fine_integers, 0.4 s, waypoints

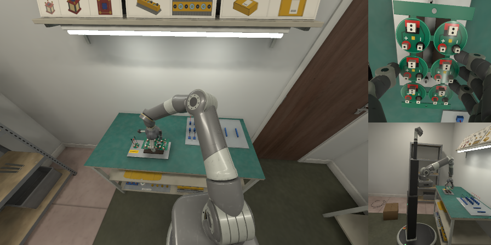R 594 298 103, -1 0 -100, 98 -18 -1, 102, tips 0 -64 176, 30 50 178, 0 62 178, -30 49 178. Base. Head -7 46. Camera 20 147 896, 69 -9 -72, -12 -99 0
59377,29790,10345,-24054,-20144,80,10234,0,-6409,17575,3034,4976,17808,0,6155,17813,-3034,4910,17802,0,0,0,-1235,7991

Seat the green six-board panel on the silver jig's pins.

59024,31954,7093,-24038,-20148,-27,8758,0,-4644,17581,3034,3947,17726,0,5326,17894,-3034,3897,17726,0,0,4,-1235,7985
